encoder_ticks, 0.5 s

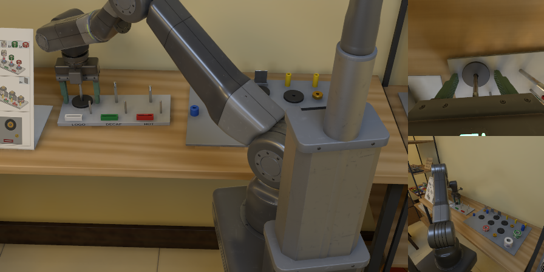R joints -46 64 52 0 63 52, 576 432 27, 1 0 -100, -11 -99 0, 74. Torso joints 442. Base. Camera -807 298 975, 77 -12 -62, -14 -99 1
1530,2777,2640,2044,2770,2640,74,442,0,0,2048

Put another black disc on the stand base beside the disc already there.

1530,2753,2635,2044,2799,2640,74,442,0,0,2048
